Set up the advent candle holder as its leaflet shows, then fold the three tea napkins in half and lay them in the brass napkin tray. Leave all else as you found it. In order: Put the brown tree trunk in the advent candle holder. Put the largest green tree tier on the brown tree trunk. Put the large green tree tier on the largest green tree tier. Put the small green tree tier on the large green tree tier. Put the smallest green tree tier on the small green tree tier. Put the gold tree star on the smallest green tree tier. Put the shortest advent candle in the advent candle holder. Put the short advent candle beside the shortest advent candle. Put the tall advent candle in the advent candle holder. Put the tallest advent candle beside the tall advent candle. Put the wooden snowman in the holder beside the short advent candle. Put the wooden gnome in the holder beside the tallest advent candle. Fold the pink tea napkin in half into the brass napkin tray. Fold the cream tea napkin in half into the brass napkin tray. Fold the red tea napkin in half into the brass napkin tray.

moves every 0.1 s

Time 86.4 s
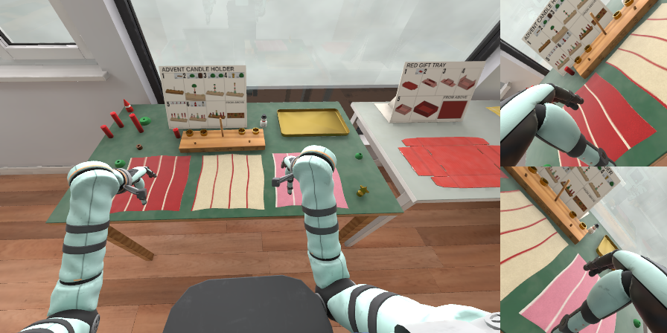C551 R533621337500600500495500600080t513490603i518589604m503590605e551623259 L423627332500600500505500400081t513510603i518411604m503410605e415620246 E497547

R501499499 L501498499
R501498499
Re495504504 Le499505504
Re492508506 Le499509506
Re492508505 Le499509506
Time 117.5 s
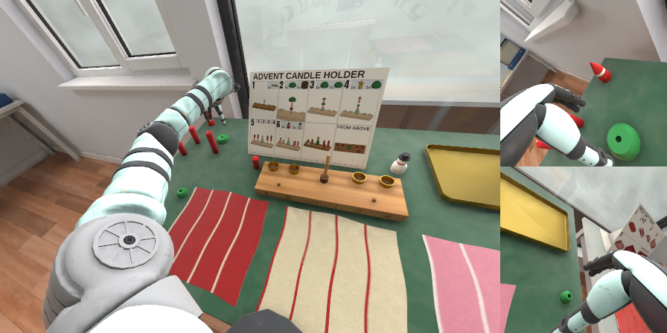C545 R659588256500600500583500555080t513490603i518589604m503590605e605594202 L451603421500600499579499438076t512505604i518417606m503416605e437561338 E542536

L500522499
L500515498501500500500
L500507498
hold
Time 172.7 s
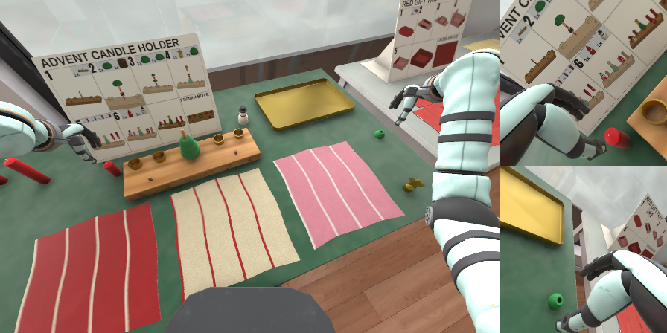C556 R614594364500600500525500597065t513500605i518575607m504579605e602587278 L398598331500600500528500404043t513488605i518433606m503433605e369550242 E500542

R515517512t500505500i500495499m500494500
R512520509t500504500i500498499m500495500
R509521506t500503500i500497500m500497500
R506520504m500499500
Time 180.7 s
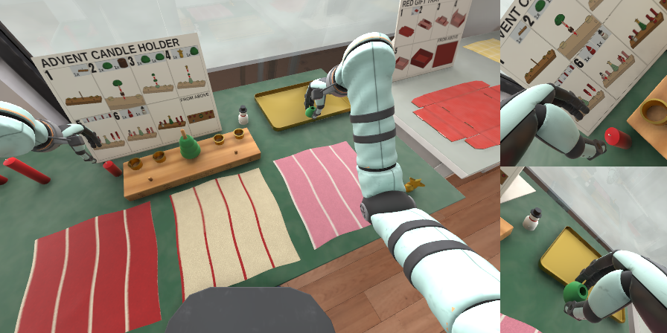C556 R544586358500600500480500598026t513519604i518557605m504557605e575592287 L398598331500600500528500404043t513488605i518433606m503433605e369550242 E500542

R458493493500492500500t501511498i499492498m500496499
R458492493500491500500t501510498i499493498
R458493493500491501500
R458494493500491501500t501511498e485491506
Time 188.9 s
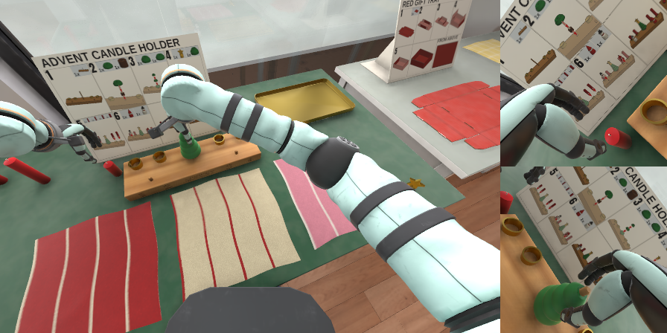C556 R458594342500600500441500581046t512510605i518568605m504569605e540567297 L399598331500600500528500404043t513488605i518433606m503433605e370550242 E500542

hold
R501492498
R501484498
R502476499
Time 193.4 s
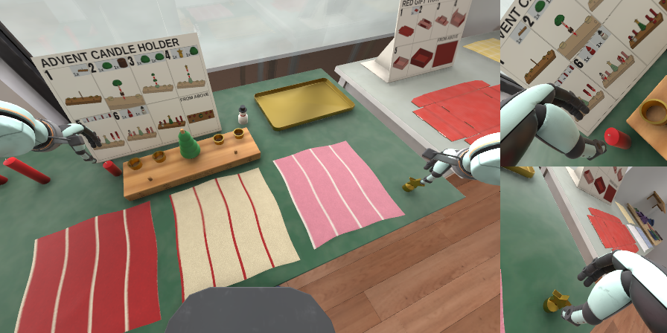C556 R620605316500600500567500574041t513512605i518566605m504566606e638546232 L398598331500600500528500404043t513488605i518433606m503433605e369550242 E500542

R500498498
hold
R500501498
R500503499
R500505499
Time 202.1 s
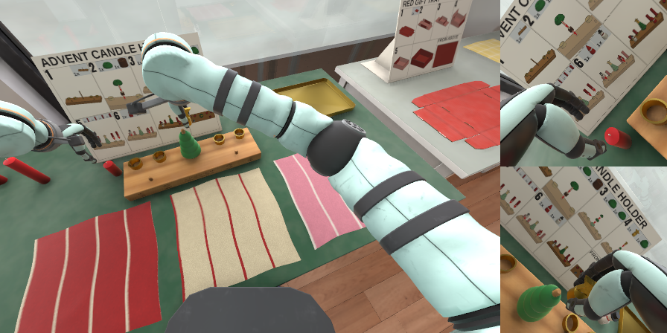C556 R461582344500600500463500593016t513523604i517551605m503552606e538559299 L399598330500600500528500404043t513488605i518433606m503433605e370550242 E500542

hold
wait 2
R502498499
hold
R502498498
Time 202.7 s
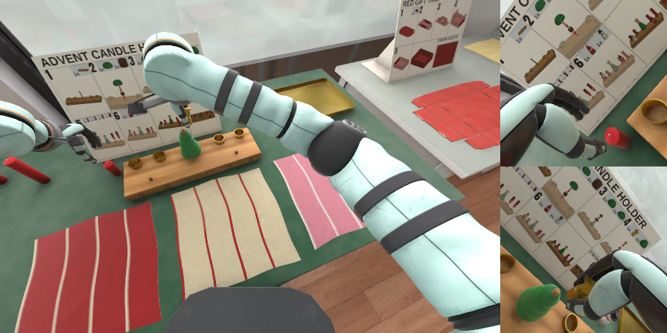C556 R462582344500600500463500593016t513523604i517551605m503552606e539559299 L399598330500600500528500404043t513488605i518433606m503433605e370550242 E500542

hold
hold
R500498498
R498498498
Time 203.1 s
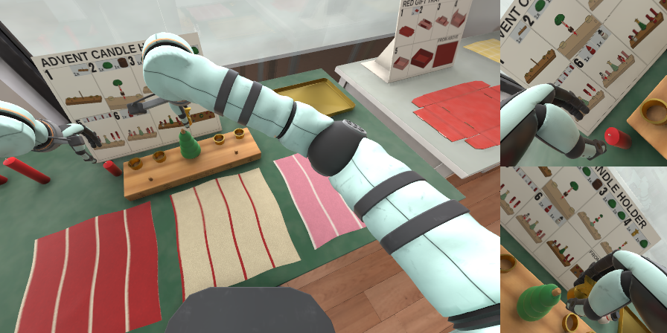C556 R461582344500600500463500593016t513523604i517551605m503552606e539559299 L399598330500600500528500404043t513488605i518433606m503433605e370550242 E500542

R497498497
R496499496
R495500496500500501500
R494500496
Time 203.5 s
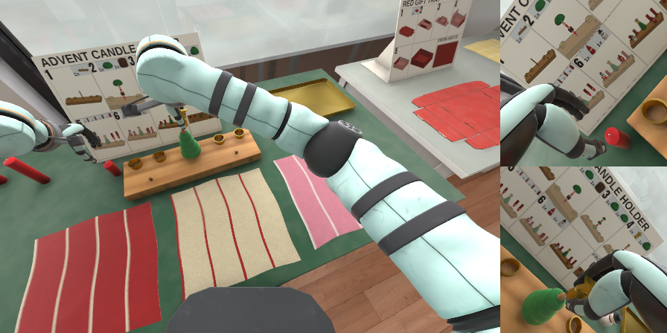C556 R459583343499600500463500593016t513523604i517551605m503552606e537559298 L399598330500600500528500404043t513488605i518433606m503433605e370550242 E500542

R495501496
R497502496
R500502498
R501501499t500517495i500489496m500493497
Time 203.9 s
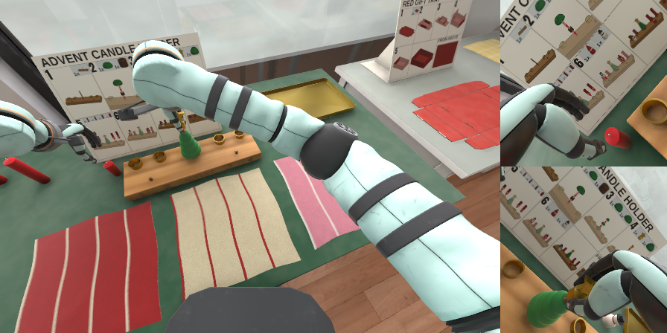C556 R457584342499600500463500593016t513523604i517551605m503552606e536559298 L399598330500600500528500404043t513488605i518433606m503433605e370550242 E500542

R502501499
hold
R501500499
R501501498
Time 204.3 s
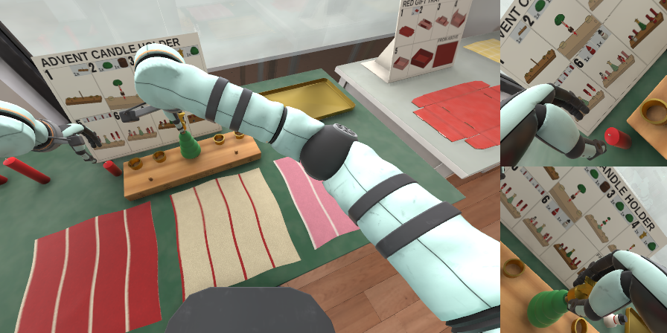C556 R457585342499600500463500593016t511523604i519551605m503552606e536560298 L399598330500600500528500404043t513488605i518433606m503433605e370550242 E500542

R501501498
R501501499
R501502499t503517495
R502502499
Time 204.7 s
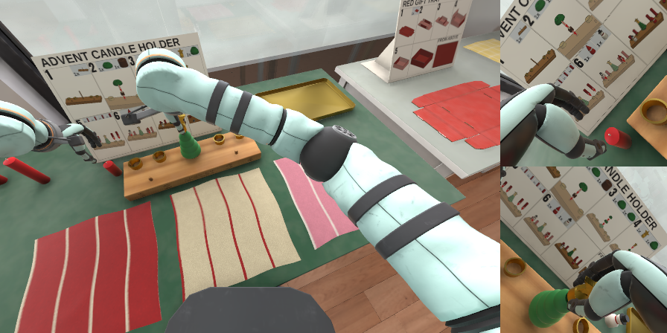C556 R457587342499600500463500593016t511523604i519551605m503552606e536560298 L399598330500600500528500404043t513488605i518433606m503433605e370550242 E500542

R502501499
R501501498
R501502498
R501501499
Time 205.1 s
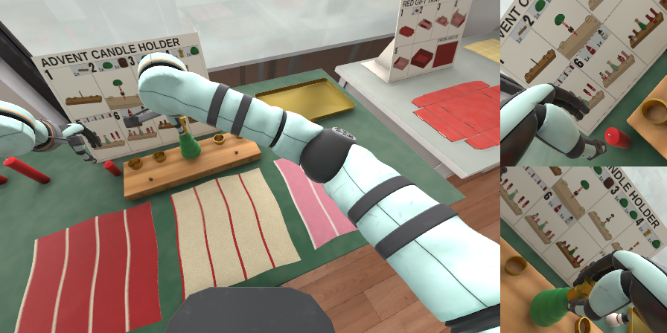C556 R457588342499600500463500593016t511523604i519551605m503552606e536561298 L399598330500600500528500404043t513488605i518433606m503433605e370550242 E500542

hold
hold
R501499498
R501500498
R501500499t504517495
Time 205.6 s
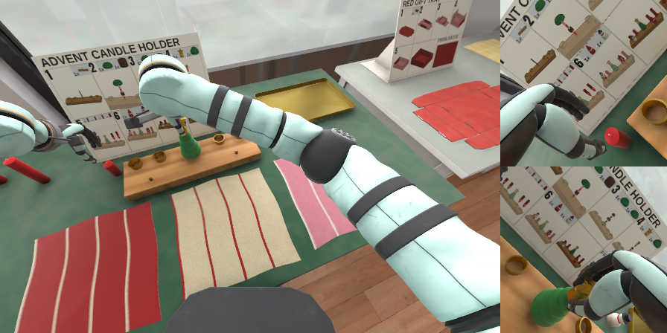C556 R457589342499600500463500593016t511523604i519551605m503552606e536562297 L399598330500600500528500404043t513488605i518433606m503433605e370550242 E500542

R501500499
hold
R502500499
hold
R501499499
hold
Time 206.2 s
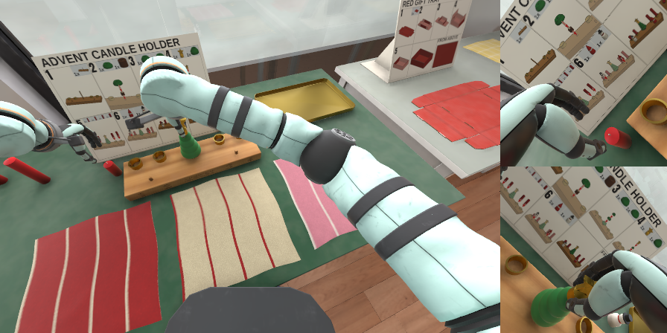C556 R457589342499600500463500593016t513523604i519551605m503552605e536562298 L399598331500600500528500404043t513488605i518433606m503433605e370550242 E500542

hold
R501500498t502520494i498487495m501492497
Rt503526490i498483493m501490496
R501501499t503527490
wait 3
R501500499
R502499499
R502498499
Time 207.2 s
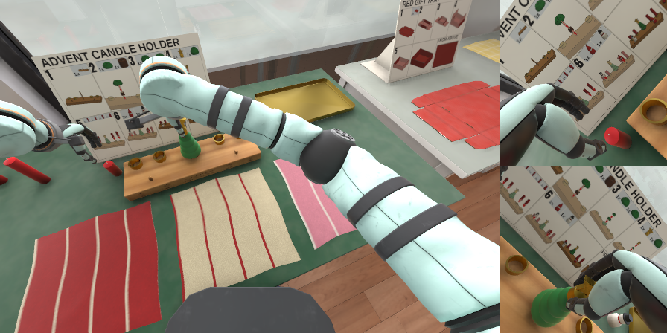C556 R457589342499600500463500593015t513523604i518551605m503551605e536562298 L399598331500600500528500404043t513488605i518433606m503433605e370550242 E500542

R501496499
hold
R501496498
hold
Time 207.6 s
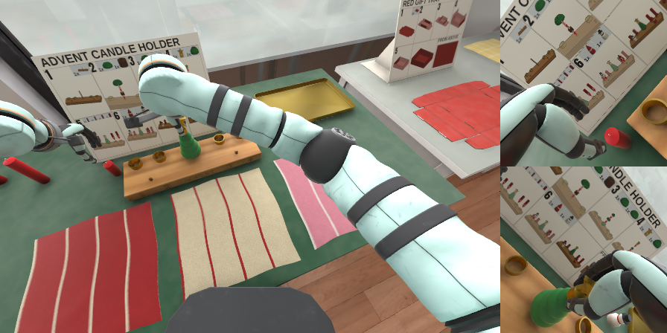C556 R457588342499600500463500593015t513523605i518551605m503552605e536562297 L399598330500600500528500404043t513488605i518433606m503433605e370550242 E500542

hold
hold
R501496499
R501494499
R502493499
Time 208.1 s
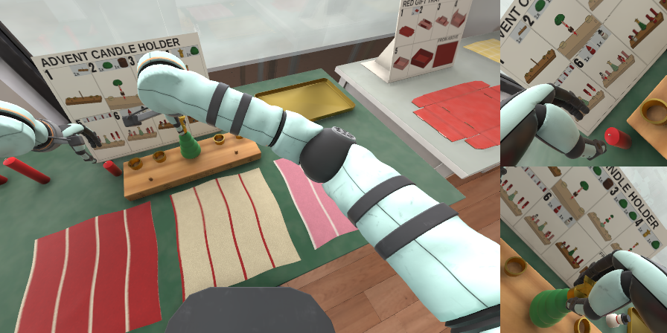C556 R457587342499600500463500593015t513523605i517551605m503552605e536561298 L399598330500600500528500404043t513488605i518433606m503433605e370550242 E500542

R502493498
R501494498
R501496499
hold
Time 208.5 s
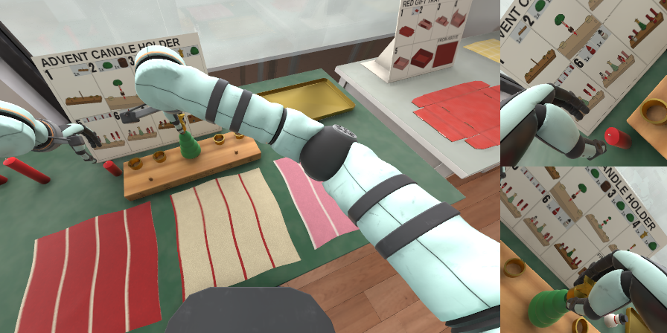C556 R457586342499600500463500593015t513523605i517551605m503552605e536560298 L399598330500600500528500404043t513488605i518433606m503433605e370550242 E500542

R501499499
R501500499
R501501499
R502502498
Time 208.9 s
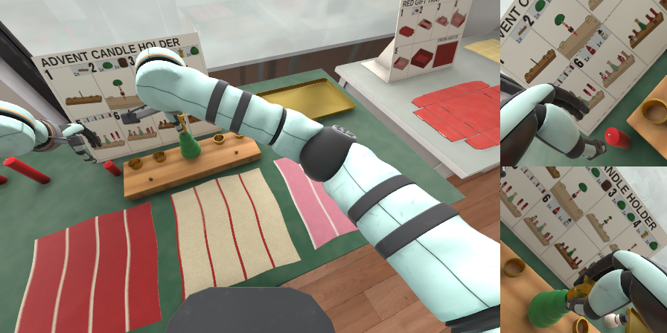C556 R457587342499600500463500593015t513523605i517551605m503552605e536560298 L399598330500600500528500404043t513488605i518433606m503433605e370550242 E500542

R502503498
R501503499
R501503499t502527489m501490495
R501502499
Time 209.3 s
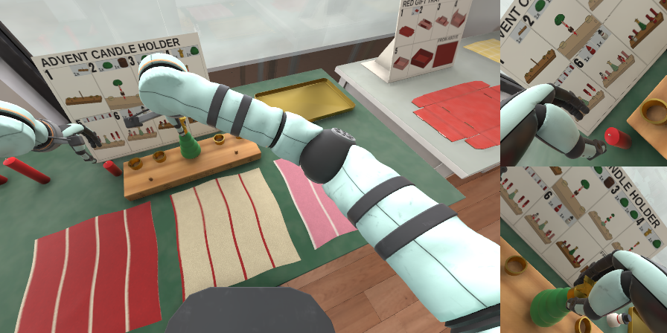C556 R457589342499600500463500593015t512523604i517551605m503552605e536562297 L399598330500600500528500404043t513488605i518433606m503433605e370550242 E500542

R501502499
R501502498
R501501498
R501502499
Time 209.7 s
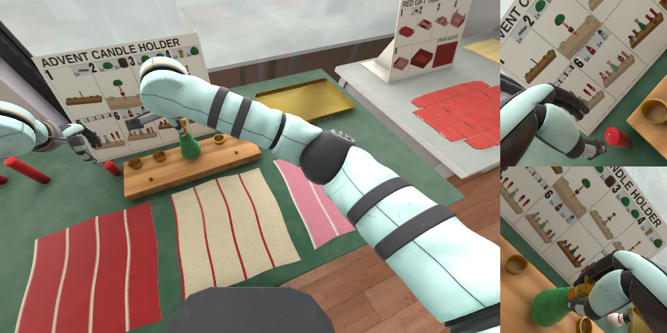C556 R457590342499600500463500593015t512524604i518551605m503552605e536562298 L399598331500600500528500404043t513488605i518433606m503433605e369550242 E500542

R501503499
R501504499
R501504499
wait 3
R501502499
R501500499
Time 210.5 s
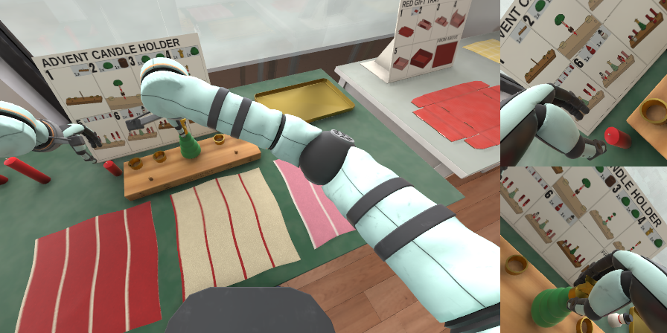C556 R457590342499600500463500593015t512524604i517551605m503552605e536562298 L399598331500600500528500404043t513488605i518433606m503433605e369551242 E500542

R502499499
R502498498
R501498498
hold
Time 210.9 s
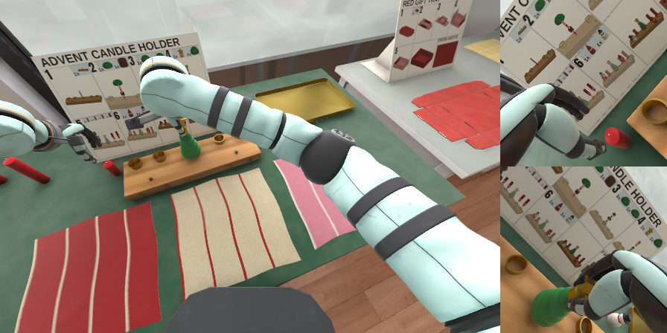C556 R457589342499600500463500593015t512524604i517551605m503552605e536562297 L399598330500600500528500404043t513488605i518433606m503433605e370550242 E500542

hold
hold
R501498499
R501497499
hold
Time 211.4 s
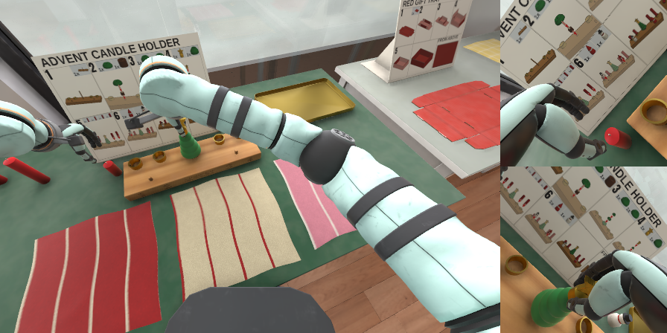C556 R457589342499600500463500593015t512524604i517551605m503552605e536562297 L399598330500600500528500404043t513488605i518433606m503433605e370550242 E500542

hold
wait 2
R502500499
hold
hold
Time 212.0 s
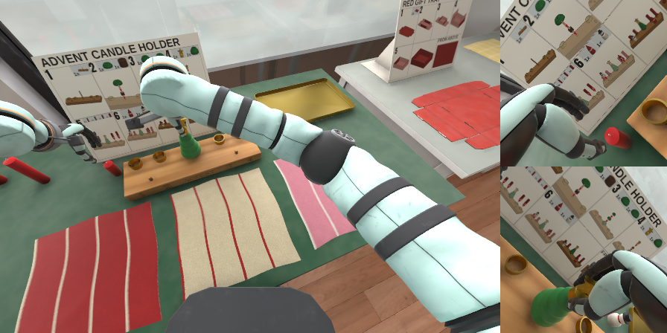C556 R457589342499600500463500593015t512524604i517551605m503552605e536562297 L399598330500600500528500404043t513488605i518433606m503433605e370550242 E500542

Rt502520493i499486495m501492497
Rt501507498i500495498m500497499
Rt500499500i500501500m500501500
Rt500499500
Rt500499500i500502500m500502500
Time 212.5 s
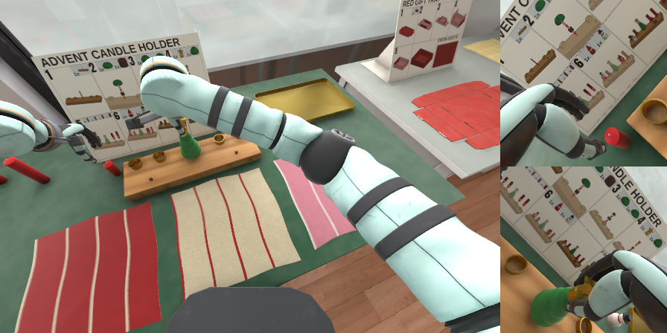C556 R457589342499600500463500593019t512521605i518552605m502553605e536562297 L399598330500600500528500404043t513488605i518433606m503433605e370550242 E500542

Rt500499500i500502500m500502500
Rt500496500i500507500m500506500
Rt501490500i500512500m500511500
Rt501491500i500512500m501511500
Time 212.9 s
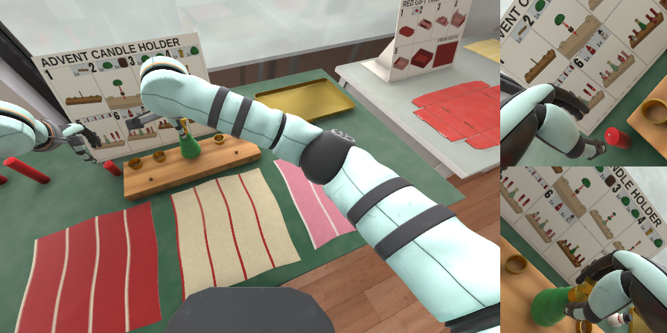C556 R457589342499600500463500593033t512515605i518561606m502561605e536562297 L399598330500600500528500404043t513488605i518433606m503433605e370550242 E500542

Rt501494500
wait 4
Rt500501500
hold
hold
R502492499
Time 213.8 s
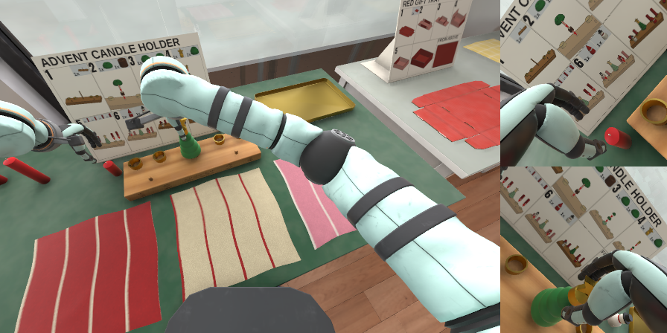C556 R457589342499600500463500593042t513512604i518567605m503567605e536562297 L399598330500600500528500404043t513488605i518433606m503433605e370550242 E500542

R504485500t500499500m500501500
R506478500
R509473501t500498500i500501500
R518471503m500501500
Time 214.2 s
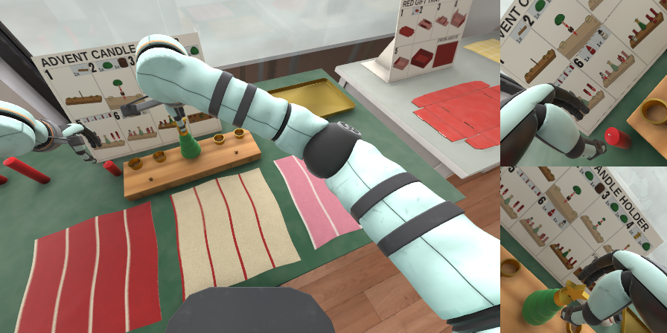C556 R460581343499600500463500593043t513511604i518567605m503567605e537558299 L399598330500600500528500404043t513488605i518433606m503433605e370550242 E500542

R528473505t500498500i500502500m500502500
R537482506
R542492506i500502500m500502500
R544497506t500499500
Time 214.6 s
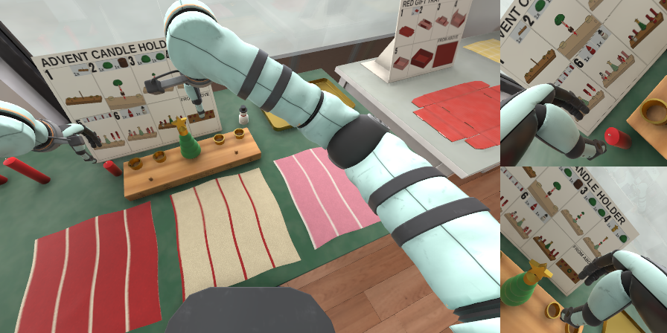C556 R474573346499600500463499593046t513510604i518569605m503569605e549558302 L399598330501600500528500404043t513488605i518433606m503433605e370550242 E500542

R545498506t500498500i500502500
R545499506m500501500
R544500505t500499500
R545502505499502501500
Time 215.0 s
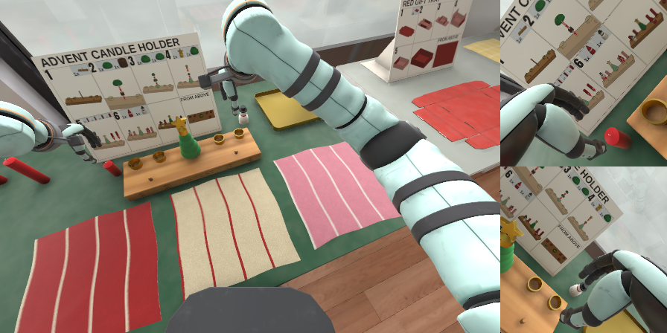C556 R494573348499600500463499593049t513508605i518570605m503570605e566562302 L399598330501600500528500404043t513488605i518433606m503433605e369550242 E500542

R545502505498504504500
R545503503498505505500
R545503503499506505500
R545504503499506505500
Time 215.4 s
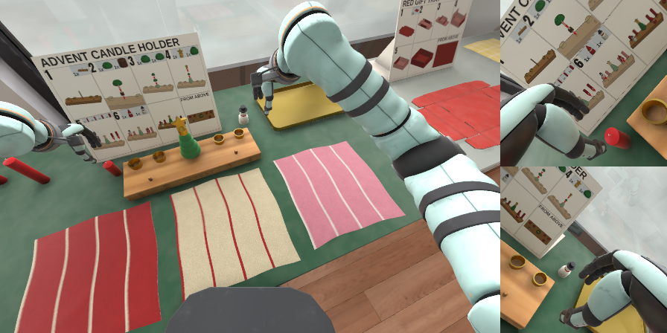C556 R513575351491600499470498595049t513508605i518570605m503570605e582566298 L399598330501600500528500404043t513488605i518433606m503433605e369550242 E500542

R544504502498506505500
R544504502498506505500
R544504503499506505500
R544505503499506505500
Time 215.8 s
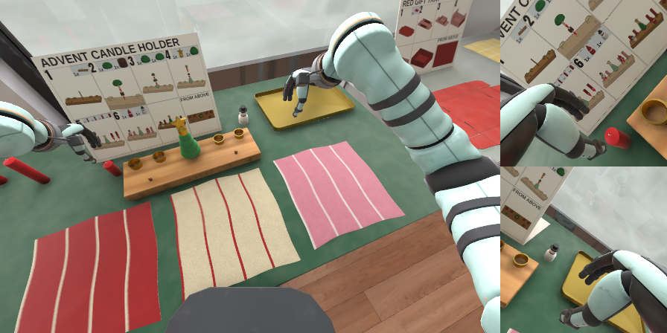C556 R530577352484599498478498598049t513508605i518570605m503570605e597570290 L398598330501600500528500404043t513488605i518433606m503433605e369550242 E500542

R545505502498505505500
R545505502498505505500e522509480
R544504502499506506500e520510480
R544504502499506505500e519507480
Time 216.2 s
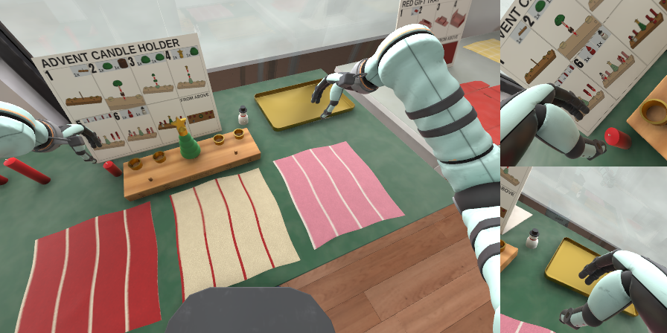C556 R552580353474597498488499599049t513508605i518570605m503570605e608574281 L398598331500600500528500404043t513488605i518433606m503433605e369550242 E500542

R543505502499506505500
R537504502499505505500
R531503501499504503500
R524502501500504502500
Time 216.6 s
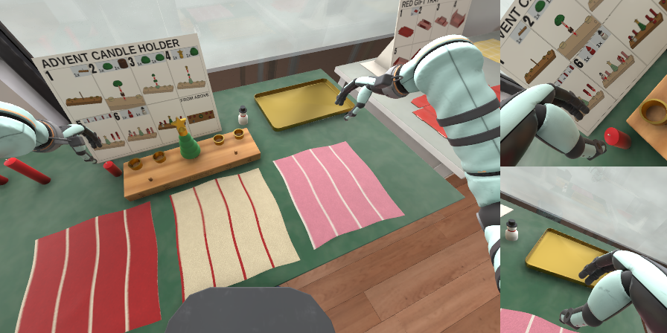C556 R568583355467595499495500600049t513508605i518570605m503570605e615575274 L398598331500600500528500404043t513488605i518433606m503433605e369551242 E500542

R516501500500503502500
R508500499
hold
hold
R500498499
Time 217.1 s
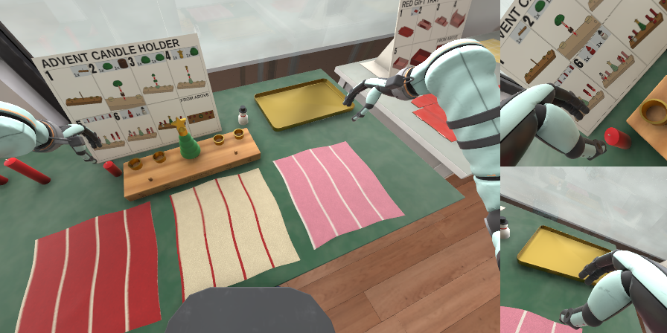C556 R572583355466594499498500600049t513508605i518570605m503570605e616576272 L398598331500600500528500404043t513488605i518433606m503433605e369551242 E500542

hold
hold
R499498499
hold
R500499499
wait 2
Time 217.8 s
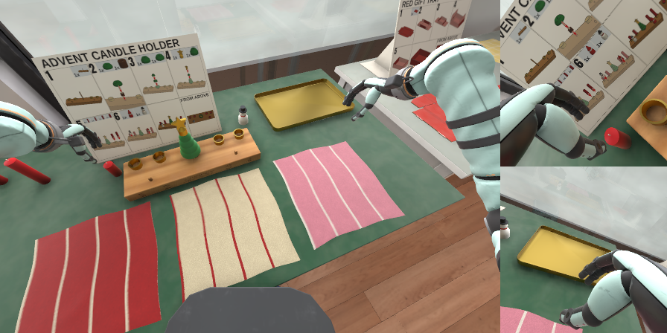C556 R572583355466594499498500600049t513508605i518570605m503570605e616576272 L398598331500600500528500404043t513488605i518433606m503433605e369551242 E500542

E508499
E532495
E564490
E594486
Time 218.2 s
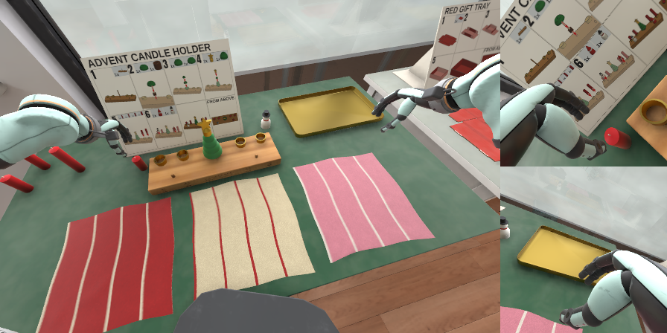C554 R586584346466594503509500600049t513508605i518570605m503570605e620576258 L410599342500600500517500401043t513488605i518433606m503433605e371551257 E507541

E612483
R500498499 E612483
E594486
E561491
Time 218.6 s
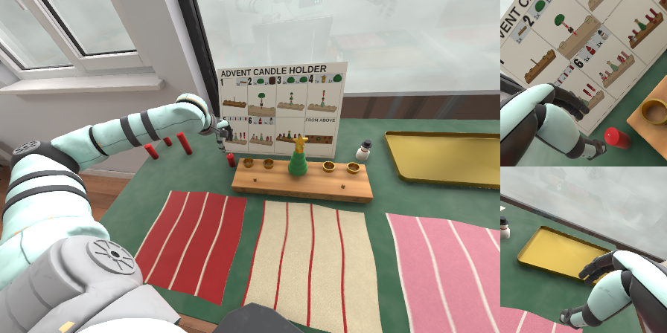C547 R631586291472594519556500583049t513508605i518570605m503570605e619578197 L475601371500600500467500406043t513488605i518433606m503433605e400553316 E536537

hold
hold
hold
hold
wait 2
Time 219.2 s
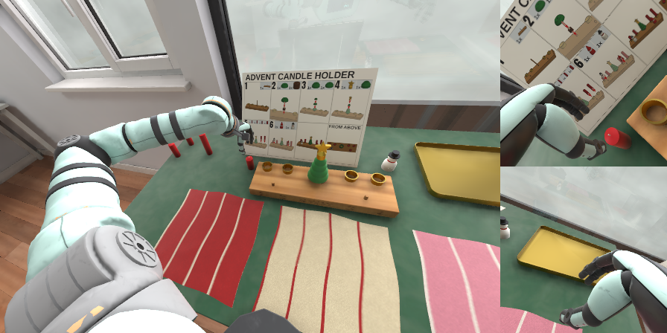C546 R635586282473594521562500579049t513508605i518570605m503570605e616579189 L485602373500600500461500408043t513488605i518433606m503433605e406554323 E540536

L499501499
L499504498
L500507498
L500510498501500500500
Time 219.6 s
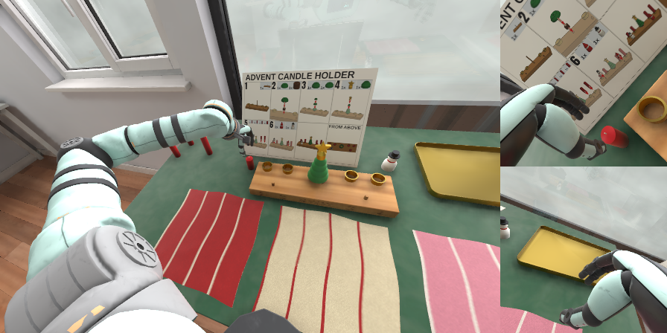C546 R635586282473594521562500579049t513508605i518570605m503570605e616579189 L485604372500600500461500408043t513488605i518433606m503433605e406555323 E540536

L500513498
L500515498
L499517498
L499517498
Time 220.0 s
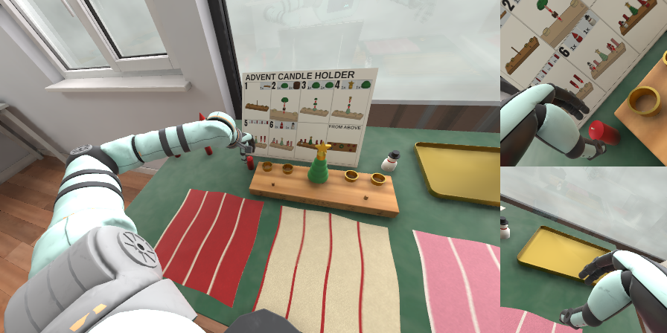C546 R635586282473594521562500579049t513508605i518570605m503570605e616579189 L485612372500600500461500408043t513488605i518433606m503433605e406560322 E540536

L500514499
L500511499
L499508499
L499505499
